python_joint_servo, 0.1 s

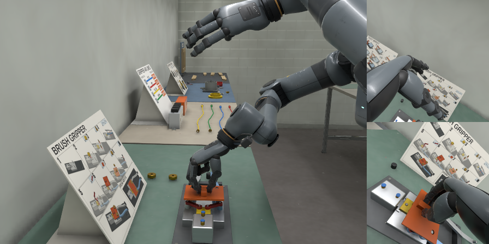R joints 46 49 -70 117 22 -78 86, 543 -69 98, 1 2 -100, 100 -6 1, 10, tips 16 35 123, 25 61 124, 6 61 124, -14 43 56. L joints 77 57 -33 119 -127 89 -54, 540 2 500, 49 -68 -55, -80 -60 4, 96, tips 17 13 122, 29 -106 123, 6 -107 125, -18 -107 121. Torso joints 684. Base. Camera 599 853 505, 0 -97 -23, -100 0 0
right.servo_j([0.804, 0.855, -1.224, 2.047, 0.376, -1.353, 1.495])
right.gripper.move(0.010)
right.move_thumb(0.016, 0.035, 0.123)
right.move_index(0.025, 0.061, 0.124)
right.move_middle(0.006, 0.061, 0.124)
right.move_ring(-0.014, 0.043, 0.056)
left.servo_j([1.338, 0.998, -0.581, 2.072, -2.216, 1.548, -0.947])
left.gripper.move(0.096)
left.move_thumb(0.017, 0.013, 0.122)
left.move_index(0.029, -0.106, 0.123)
left.move_middle(0.006, -0.107, 0.125)
left.move_ring(-0.018, -0.107, 0.121)
torso.move(0.684)
base.move(0.000, 0.000, 0.000)

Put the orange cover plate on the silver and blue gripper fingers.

right.servo_j([0.795, 0.849, -1.232, 2.037, 0.360, -1.344, 1.499])
right.gripper.move(0.000)
right.move_thumb(0.021, 0.064, 0.110)
right.move_index(0.024, 0.046, 0.118)
right.move_middle(0.006, 0.047, 0.117)
right.move_ring(-0.013, 0.043, 0.056)
